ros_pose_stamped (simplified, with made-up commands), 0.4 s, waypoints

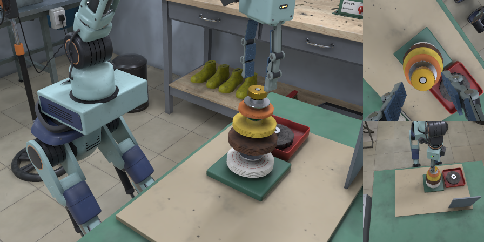R 576 5 275, 1 1 -100, -92 39 0, 62. Base. Camera 922 -691 630, -53 67 -53, 78 62 0
pose: {position: {x: 0.5765, y: 0.0047, z: 0.2749}, orientation: {x: -0.553, y: 0.833, z: 0.003, w: 0.005}}
gripper: {position: 0.0621}
base: {forward: 0.0000, left: 0.0000, turn_left: 0.000}

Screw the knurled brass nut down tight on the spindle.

pose: {position: {x: 0.5263, y: 0.0052, z: 0.3156}, orientation: {x: -0.553, y: 0.833, z: 0.003, w: 0.004}}
gripper: {position: 0.0902}
base: {forward: 0.0000, left: -0.0001, turn_left: 0.000}
